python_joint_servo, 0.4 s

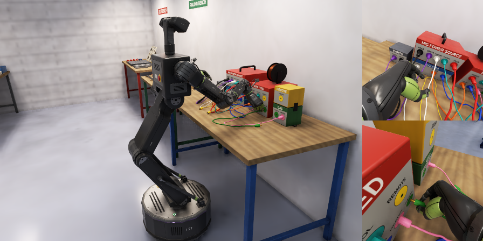R joints 48 0 -41 63 -7 -96 130, 633 -109 860, 46 18 -87, 4 -98 -18, 3, tips 16 34 124, 16 58 125, 7 45 63, -10 43 56, -22 42 51. L joints -5 41 26 122 59 -65 55, 462 353 1016, 42 -66 -62, -85 -53 -1, 19, tips 15 -23 124, 15 -70 126, 6 -43 74, -10 -40 66, -21 -39 60. Torso joints 448. Base. Camera -497 -1579 1457, 32 88 -34, 93 -36 -5
right.servo_j([0.830, 0.005, -0.713, 1.107, -0.122, -1.676, 2.267])
right.gripper.move(0.003)
right.move_thumb(0.016, 0.034, 0.124)
right.move_index(0.016, 0.058, 0.125)
right.move_middle(0.007, 0.045, 0.063)
right.move_ring(-0.010, 0.043, 0.056)
right.move_little(-0.022, 0.042, 0.051)
left.servo_j([-0.092, 0.713, 0.459, 2.122, 1.024, -1.134, 0.964])
left.gripper.move(0.019)
left.move_thumb(0.015, -0.023, 0.124)
left.move_index(0.015, -0.070, 0.126)
left.move_middle(0.006, -0.043, 0.074)
left.move_ring(-0.010, -0.040, 0.066)
left.move_little(-0.021, -0.039, 0.060)
torso.move(0.448)
base.move(0.000, 0.000, 0.000)

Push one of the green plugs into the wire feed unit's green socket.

right.servo_j([0.825, 0.005, -0.714, 1.110, -0.123, -1.675, 2.269])
right.gripper.move(0.000)
right.move_thumb(0.017, 0.049, 0.119)
right.move_index(0.019, 0.042, 0.119)
right.move_middle(0.007, 0.045, 0.062)
right.move_ring(-0.010, 0.044, 0.055)
right.move_little(-0.021, 0.041, 0.051)
left.servo_j([-0.094, 0.712, 0.461, 2.124, 1.025, -1.135, 0.964])
left.gripper.move(0.018)
left.move_thumb(0.015, -0.023, 0.125)
left.move_middle(0.006, -0.043, 0.073)
